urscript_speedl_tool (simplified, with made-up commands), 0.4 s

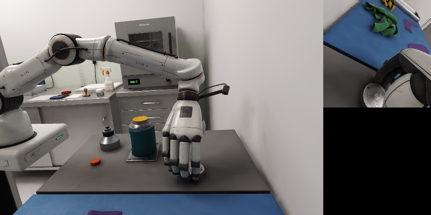R 67 349 550, 0 100 -1, -27 -1 -96, 61, tips 22 24 177, 30 106 178, 5 107 178, -17 100 173, -39 103 155. Base. Camera 370, -2 28 96, 100 8 0

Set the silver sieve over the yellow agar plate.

speedl(in_tool([-0.010, -0.003, -0.078, -0.01, 0.00, -0.18]), a=5)
rq_move(169)
set_thumb([0.000, 0.000, 0.000])
set_index([0.000, 0.000, 0.000])
set_middle([0.000, 0.000, 0.000])
set_ring([0.000, 0.000, 0.000])
set_little([0.000, 0.000, 0.000])
set_base([0.000, 0.000, 0.000])
